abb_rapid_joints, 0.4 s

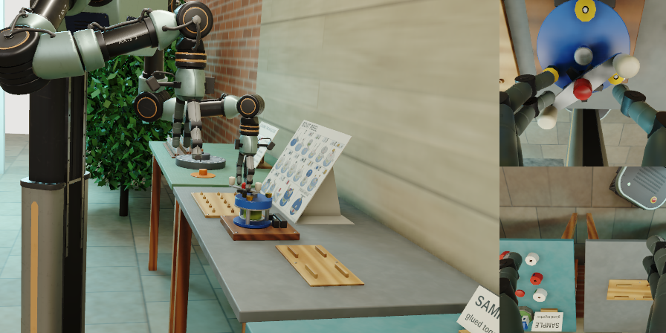R joints 0 54 125 59 -108 -91, 384 -371 349, 3 0 -100, -50 87 -1, 126, tips 0 -75 146, 12 74 147, -12 74 147. L joints -10 9 110 9 -100 118, 360 277 153, 0 0 -100, 42 -91 0, 61, tips 0 41 146, 12 -37 147, -12 -38 147. Torso joints 931. Base. Camera 739 -1454 519, -21 96 -18, 97 22 7
T_ROB_R: MoveAbsJ [0.2,54.0,125.0,58.6,-108.5,-90.7], vmax, fine, tool0;
T_ROB_R: g_MoveTo 126.1;
T_ROB_R: Set_thumb [0.0,-74.9,145.6];
T_ROB_R: Set_index [11.5,73.7,146.7];
T_ROB_R: Set_middle [-11.5,73.7,146.7];
T_ROB_L: MoveAbsJ [-10.3,9.5,110.3,9.5,-99.9,118.5], vmax, fine, tool0;
T_ROB_L: g_MoveTo 61.1;
T_ROB_L: Set_thumb [0.0,40.8,145.9];
T_ROB_L: Set_index [11.5,-37.2,146.7];
T_ROB_L: Set_middle [-11.5,-37.5,146.6];
Set_torso [930.7];
Set_base [0.0,0.0,0.0];

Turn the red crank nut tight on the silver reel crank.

T_ROB_R: Set_index [11.5,73.6,146.8];
T_ROB_R: Set_middle [-11.5,73.6,146.8];
T_ROB_L: MoveAbsJ [-10.4,9.3,110.3,9.2,-99.6,113.8], vmax, fine, tool0;
T_ROB_L: g_MoveTo 46.8;
T_ROB_L: Set_thumb [0.0,33.1,145.9];
T_ROB_L: Set_index [11.5,-29.5,146.7];
T_ROB_L: Set_middle [-11.5,-29.9,146.7];
